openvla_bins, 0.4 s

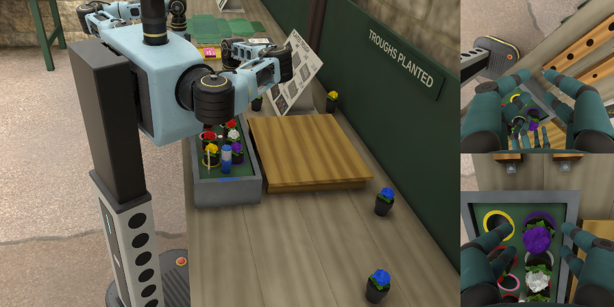R -16 -199 1486, -12 75 65, 98 1 17, 62, tips 18 -39 131, 19 39 131, -19 39 131, -19 -39 131. L -195 -357 1532, -2 81 58, 53 -49 70, 16, tips 18 16 131, 19 -16 131, -19 -16 131, -19 16 131. Base. Camera 862, 2 -81 -59

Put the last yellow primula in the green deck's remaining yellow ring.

156 125 73 125 129 126 141 128 128 128 128 128 128 128 128 128 128 128 128 128 128 128 128 128 128 37 128 128 128 128 128 128 128 128 128 128 128 128 128 128 128
